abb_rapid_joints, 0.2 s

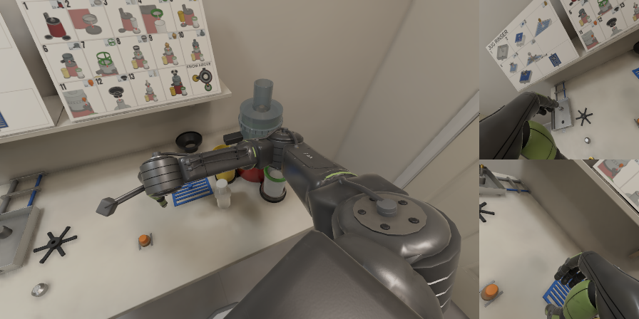R joints 62 32 -72 120 30 -95 76, 465 -75 141, 6 0 -100, 100 0 6, 40, tips 15 19 124, 21 74 125, 4 74 125, -13 75 122, -27 77 109. L joints 124 54 -82 118 91 -95 64, 414 195 423, 0 0 -100, -100 0 0, 96, tips 15 12 123, 21 -106 124, 4 -106 125, -13 -107 122, -28 -104 102. Torso joints 415. Base. Head -40 46. Camera 85 -51 605, 53 -45 -72, -64 -77 0
T_ROB_R: MoveAbsJ [62.4,32.0,-72.3,120.4,30.2,-95.4,75.7], vmax, fine, tool0;
T_ROB_R: g_MoveTo 40.0;
T_ROB_R: Set_thumb [15.0,19.0,124.1];
T_ROB_R: Set_index [20.9,74.0,125.4];
T_ROB_R: Set_middle [3.8,74.0,125.4];
T_ROB_R: Set_ring [-12.7,75.2,121.6];
T_ROB_R: Set_little [-27.3,77.1,109.0];
T_ROB_L: MoveAbsJ [124.0,53.7,-82.5,117.9,90.8,-95.2,63.9], vmax, fine, tool0;
T_ROB_L: g_MoveTo 96.0;
T_ROB_L: Set_thumb [15.0,12.0,123.1];
T_ROB_L: Set_index [21.1,-105.7,124.2];
T_ROB_L: Set_middle [4.0,-106.2,125.3];
T_ROB_L: Set_ring [-12.5,-106.9,121.5];
T_ROB_L: Set_little [-28.1,-104.4,102.2];
Set_torso [415.0];
Set_base [0.0,0.0,0.0];
Set_head [-40.0,45.7];

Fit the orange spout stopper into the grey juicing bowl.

T_ROB_R: MoveAbsJ [60.3,25.7,-77.1,116.0,25.1,-93.6,77.8], vmax, fine, tool0;
T_ROB_R: g_MoveTo 40.6;
T_ROB_R: Set_thumb [15.1,18.3,124.1];
T_ROB_R: Set_index [20.9,74.0,125.6];
T_ROB_R: Set_middle [3.7,74.6,125.6];
T_ROB_R: Set_ring [-12.7,75.0,121.6];
T_ROB_L: MoveAbsJ [123.9,53.7,-82.5,118.0,90.7,-95.1,63.9], vmax, fine, tool0;
Set_base [0.0,0.1,0.0];
